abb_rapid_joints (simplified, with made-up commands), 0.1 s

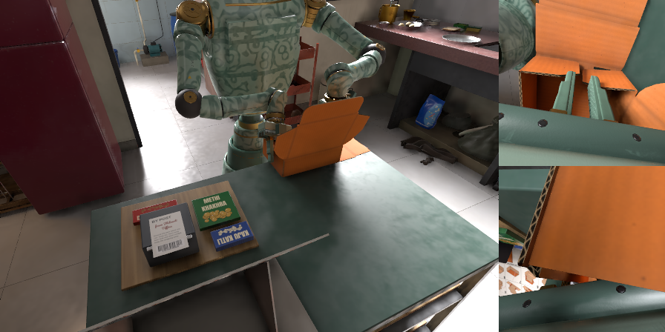R joints 56 22 -89 109 54 -131 122, 460 -110 863, 65 -30 -70, 2 93 -38, 26. L joints 66 30 -76 102 101 -114 14, 444 116 889, 2 1 -100, 100 -4 2, 19. Torso joints 350. Base. Camera 1114 -473 1412, -73 30 -61, 39 92 -2
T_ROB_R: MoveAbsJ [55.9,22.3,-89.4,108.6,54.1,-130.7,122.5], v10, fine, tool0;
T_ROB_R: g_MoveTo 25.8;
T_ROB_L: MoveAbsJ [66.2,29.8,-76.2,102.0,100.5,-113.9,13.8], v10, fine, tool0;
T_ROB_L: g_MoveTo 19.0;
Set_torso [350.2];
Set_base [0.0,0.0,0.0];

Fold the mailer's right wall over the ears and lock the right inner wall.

T_ROB_R: MoveAbsJ [55.9,23.5,-89.3,108.8,52.7,-128.2,122.6], v50, fine, tool0;
T_ROB_R: g_MoveTo 16.3;
T_ROB_L: MoveAbsJ [65.0,29.5,-76.3,100.9,99.2,-113.1,12.9], v60, fine, tool0;
T_ROB_L: g_MoveTo 20.0;
Set_base [0.1,0.0,0.0];
